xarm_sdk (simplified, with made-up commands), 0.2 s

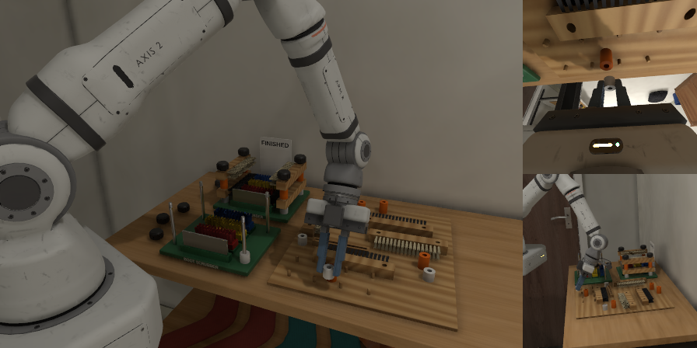R 469 -169 58, -46 -17 -87, 33 -94 0, 19. Camera -41 -498 491, 66 65 -38, 69 -72 -2
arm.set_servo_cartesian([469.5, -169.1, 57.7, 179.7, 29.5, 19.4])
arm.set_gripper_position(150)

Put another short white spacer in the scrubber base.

arm.set_servo_cartesian([462.7, -144.0, 96.5, 179.7, 29.5, 23.9])
arm.set_gripper_position(1)
